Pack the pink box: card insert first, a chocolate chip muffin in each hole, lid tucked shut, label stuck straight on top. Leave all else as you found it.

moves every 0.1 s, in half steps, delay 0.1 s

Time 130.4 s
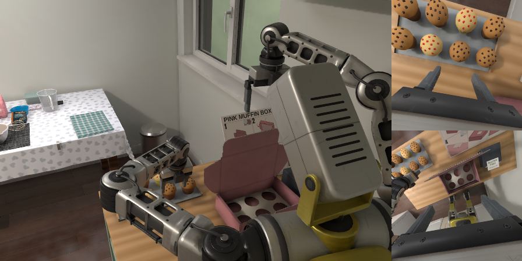C529 R554600464500600500597500523110e607568420 L480686475489596525591500541073e454625398

L483502551
L493500525
L497500507
hold
hold
hold
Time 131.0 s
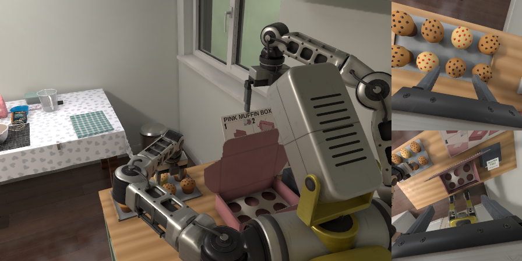C529 R554600464500600500597500523110e607568420 L476686487489596525591500541076e460625405

hold
L498512506500500500497
L496528509
L496546509500500500497
L497554507
L499550504500500500497
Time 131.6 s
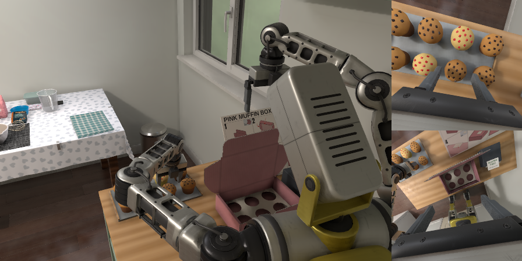C529 R554600464500600500597500523110e607568420 L475690488489596525591500541070e461628406

L497536501
L500518500502500501497
hold
L500500500501500498497
hold
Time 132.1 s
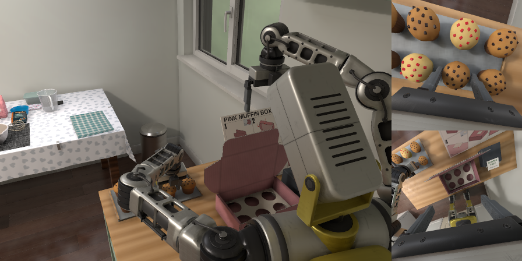C529 R554600464500600500597500523110e607568420 L475700489488596525591500541064e461632407

L500500500500500500497
L500500500
L500500500500500500497
L500498500
L500484500500500500497
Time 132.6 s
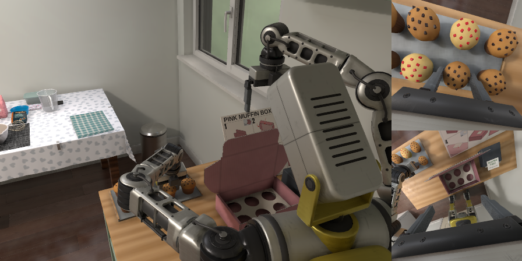C529 R554600464500600500597500523110e607568420 L475700489489596525591500541060e461632407

L501464498
L511444483500500500497
L525436462e477460476
Re502498501 L539448438500500500497e470462467
L549468422
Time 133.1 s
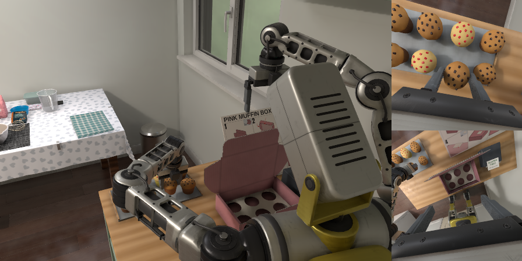C529 R554600464500600500597500523110e607568420 L477690485489596526591500541057e458627404

L552482415498500499497
L553478415
L555480412498500499497
L557482417e490482481
L569484432500500500497
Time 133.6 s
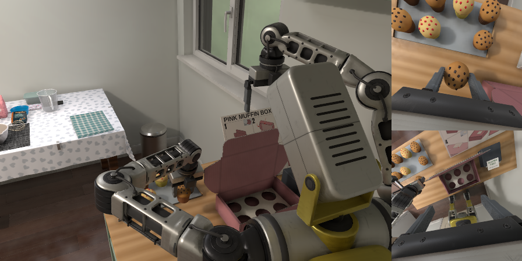C529 R554600464500600500597500523110e607568421 L490683466489596526591500541055e451623394

L581486449
L592492483498500499497
L596498517
L598500535498500499497
L597502539e581496574
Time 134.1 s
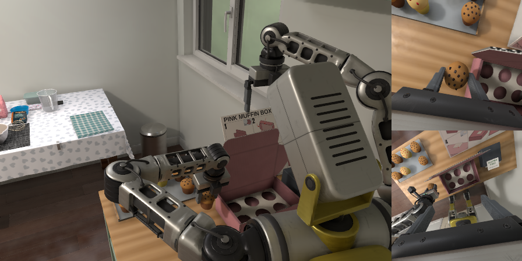C529 R554600464500600500597500523110e607568420 L513680455489596525591500541053e458619403

L594502540500500500497e584496566
L588500538e578496553
L569500528
L544500519502500501497
L522498510
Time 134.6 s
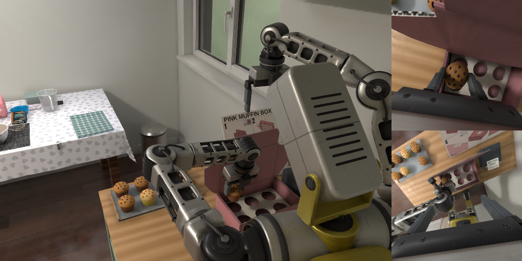C529 R554600464500600500597500523110e607568420 L536680465488596525591501541051e478619419

L507498505501500498500
hold
L498500499500500500497
L500502500
L499512504
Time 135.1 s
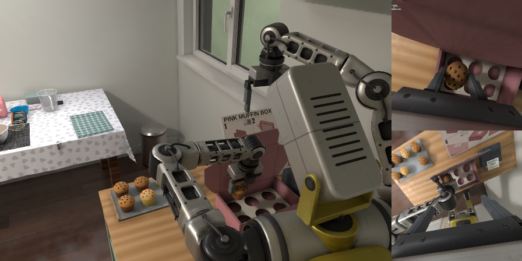C529 R554600464500600500597500523110e607568420 L539680466489596525591500541050e481619420

L497524507
L495544513
L496562516
L498570510
L499566504
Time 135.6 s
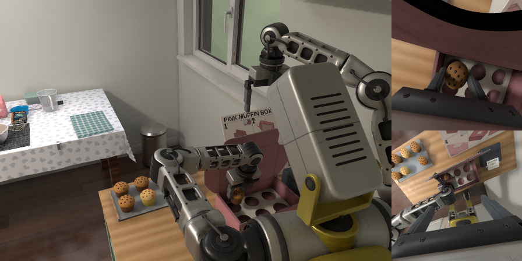C529 R554600464500600500597500523110e607568420 L538689469488596525591501541050e482624421

L497552501
L500534500e502512501
L501516498
L500504500
L500500500
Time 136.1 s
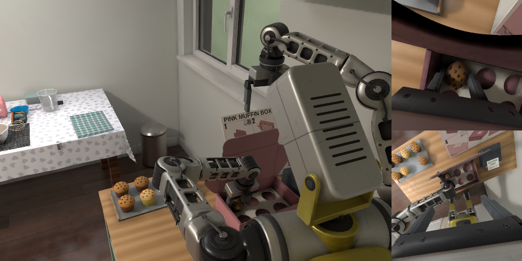C529 R554600464500600500597500523110e607568420 L538701469488596525591500541050e483630422

hold
L500500500500500500513
hold
hold
hold
L500496500
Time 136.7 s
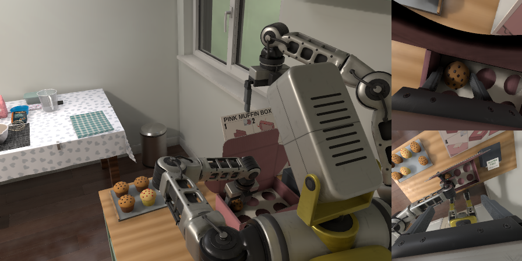C529 R554600464500600500597500523110e607568420 L538701469488596525591500541063e483630422

L500482500
L501460498
L500434489
L491420478500500500503
L459440467504500501500e449458470
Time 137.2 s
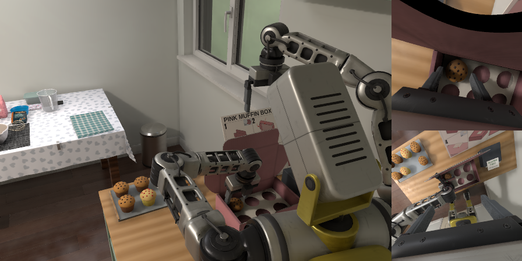C529 R554600464499600500597500523110e607568420 L538690468488596525591500541063e481626421

L423472460506500502505
L403492457506500502500
L399498457506500502507
L398498459507500505500
L397498467507500505500e428496419
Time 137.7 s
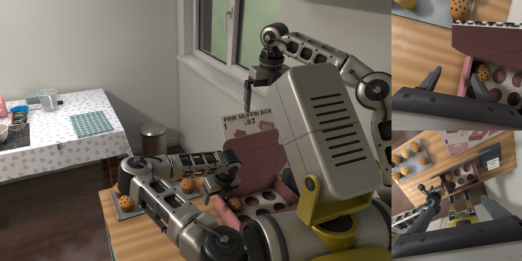C529 R554600464499600500597501523110e607568420 L516684456487594531591499541070e463621408

L397500491507498505500
L397502517507498505503
L406504546507500505500
L415502566507500503500
L419502574507500503500
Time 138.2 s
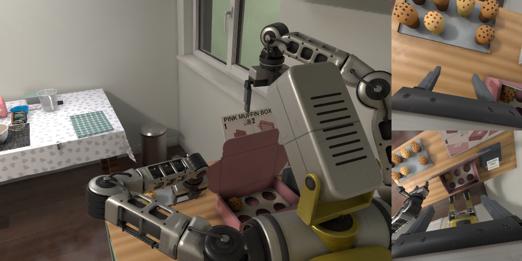C529 R554600464499600500597500523110e607568420 L492684458483592536591500541073e449622390

L420502577507500503500e501502503
L422502577507500503500e508500514
L422502577507500505503e510506519
L422504577507500505500e513508522
L422502577509500504500
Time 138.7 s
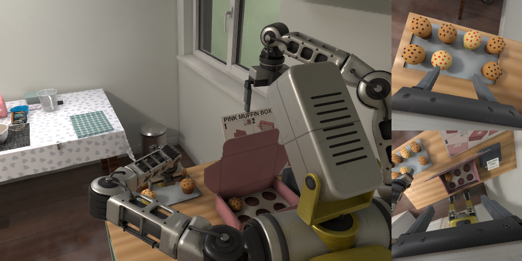C529 R554600464500600500597500523110e607568420 L467685480481589542591500541076e449624391

L422500577509500504500
L427500575507500503500
L444502558506500502500
L464502540506500502500
L483500521
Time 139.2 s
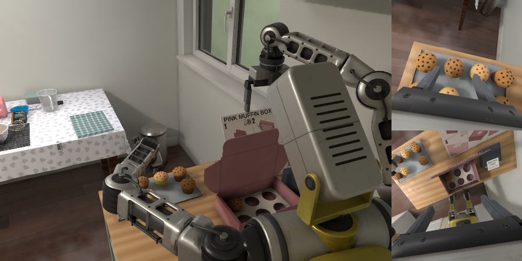C529 R554600464500600500597500523110e607568420 L449686497478586547591500541076e455627399

hold
hold
hold
L499512504500500500497
L495526509
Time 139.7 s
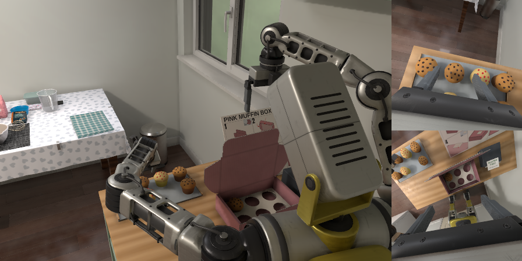C529 R554600464500600500597500523110e607568420 L447686499478585548591500541076e456628401

L496546509500500500497
L497556507e513522516
L499550504500500500497
L499534502
L500520500500500500497
